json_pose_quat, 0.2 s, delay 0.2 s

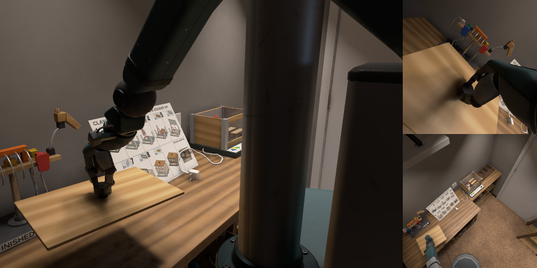R 107 609 187, 0 0 -100, 11 99 0, 16, tips 15 25 124, 15 68 125, 6 44 63. Base. Camera -278 103 471, 81 52 -27, 54 -84 0
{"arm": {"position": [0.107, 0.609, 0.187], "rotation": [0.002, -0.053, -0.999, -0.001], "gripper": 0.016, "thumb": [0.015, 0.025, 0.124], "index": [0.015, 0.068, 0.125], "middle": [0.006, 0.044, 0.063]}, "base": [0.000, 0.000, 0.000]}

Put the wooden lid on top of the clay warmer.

{"arm": {"position": [0.153, 0.541, 0.246], "rotation": [0.001, -0.100, -0.995, -0.001], "gripper": 0.001, "thumb": [0.020, 0.062, 0.109], "index": [0.021, 0.033, 0.110]}}
